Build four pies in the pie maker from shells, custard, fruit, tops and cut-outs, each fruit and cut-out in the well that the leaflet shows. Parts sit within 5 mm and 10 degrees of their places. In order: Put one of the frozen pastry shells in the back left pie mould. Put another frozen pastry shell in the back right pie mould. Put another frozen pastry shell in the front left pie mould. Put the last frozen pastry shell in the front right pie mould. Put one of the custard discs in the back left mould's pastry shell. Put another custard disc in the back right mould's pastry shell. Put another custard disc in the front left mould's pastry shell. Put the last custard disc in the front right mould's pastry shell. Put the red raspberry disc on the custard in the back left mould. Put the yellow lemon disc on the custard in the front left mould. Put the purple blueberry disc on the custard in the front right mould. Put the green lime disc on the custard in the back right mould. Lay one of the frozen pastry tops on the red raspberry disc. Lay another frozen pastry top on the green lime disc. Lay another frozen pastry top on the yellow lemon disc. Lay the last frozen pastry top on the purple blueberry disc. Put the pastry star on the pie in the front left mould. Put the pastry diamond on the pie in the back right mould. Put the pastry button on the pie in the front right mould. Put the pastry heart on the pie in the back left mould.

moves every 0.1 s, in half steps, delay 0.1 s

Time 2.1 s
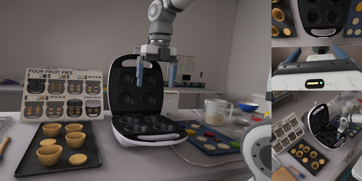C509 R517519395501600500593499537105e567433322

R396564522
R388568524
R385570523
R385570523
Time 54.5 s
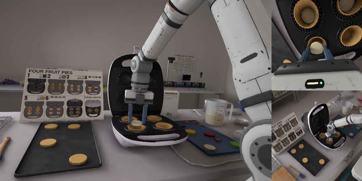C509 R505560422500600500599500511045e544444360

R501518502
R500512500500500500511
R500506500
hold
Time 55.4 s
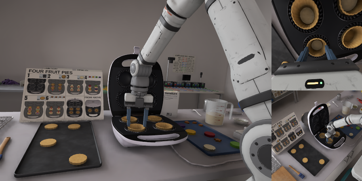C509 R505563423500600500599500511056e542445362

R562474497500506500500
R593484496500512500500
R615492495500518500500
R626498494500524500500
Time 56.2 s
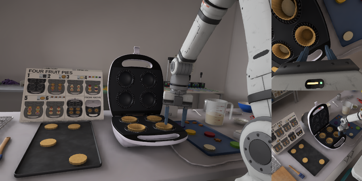C509 R546559421499600500599501485056e560439354

R630514494499532498500
R626524494501530497500
R606538495501526497500
R581550495499522498500
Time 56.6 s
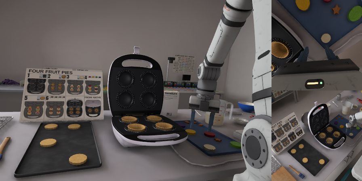C509 R573563420499600500593501464056e569438354

R546552498499514498500
R521544500501508497500
R504524500
hold
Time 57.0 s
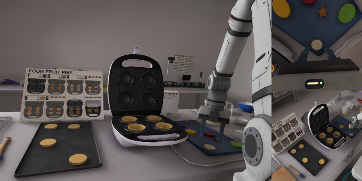C509 R581572420500600500590500456056e574442361

R500500500500500500500
hold
R500502500
R499512498
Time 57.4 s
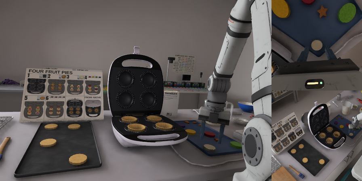C509 R581573420500600500590500456056e574442362

R499524498
R499530498
R500528500
R500520500
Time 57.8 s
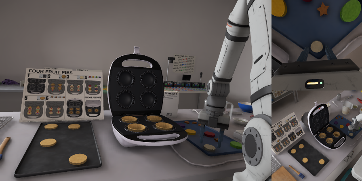C509 R581578419500600500590500456056e574443365

R500512500
R500506500
hold
hold
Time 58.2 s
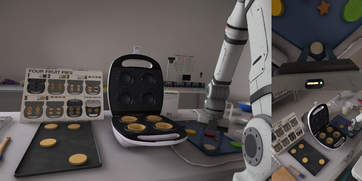C509 R581580419500600500590500456056e575445368

R500500500498500501486
hold
R500500500500500500500
hold
hold
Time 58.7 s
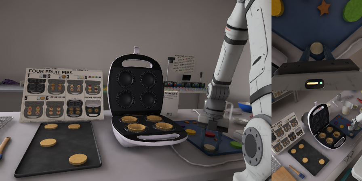C509 R581580420500600500590500456045e575445368

hold
R500476500500500500496
R494450501
R476426506500496500500
R453416514500492500500
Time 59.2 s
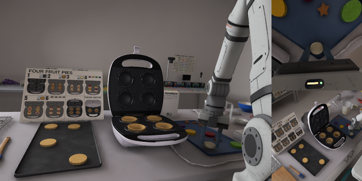C509 R581575420500600500590500455045e574443364

R420424525500490500500
R394444532498488501500
R377468536498488501500
R373484538499488503500
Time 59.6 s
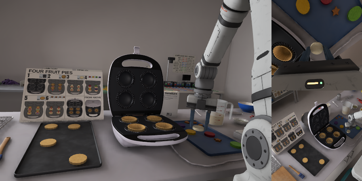C509 R566560424501600500592499462045e567439356

R380494535501488502500
R396500531501488502500
R425508522
R455514513499496503500
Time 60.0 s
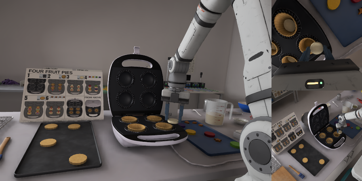C509 R541558431501600500595499470045e558441361

R480512506501498502500
hold
hold
R500500500
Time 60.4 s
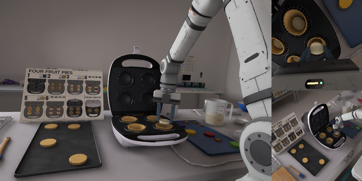C509 R535560432500600500596500472045e556443363

R500502500
R499508498
R499516498
R499516498
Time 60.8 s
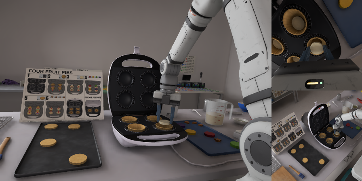C509 R535561432500600500596500472045e556443364

R500512500500500500511
R500506500
R500504500
hold
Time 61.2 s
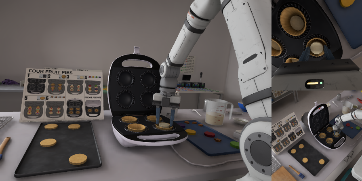C509 R535563432500600500596500472052e555444365

hold
hold
R505482502
R516466505500498500504
R545464517500492500500
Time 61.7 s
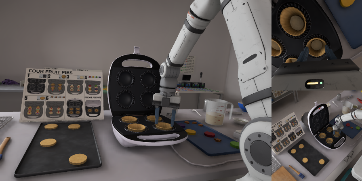C509 R535562432500600500596500472056e555444365

R576480527500484500500
R603502540500474500500
R618516543500468500500
R624524545500466500500
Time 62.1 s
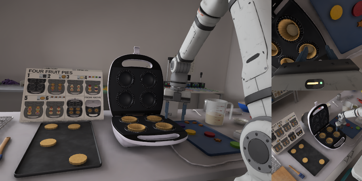C509 R549558438500600500598500483060e561443365

R625530547502464499500
R625534547501464497500
R621534544501464497500
R610532541502466499500
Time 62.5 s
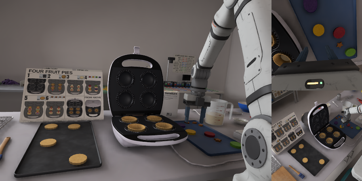C509 R575564448499600500600501508060e571449375

R595532533502470499500
R567530523501480497500
R540526515501490497500
R515516508
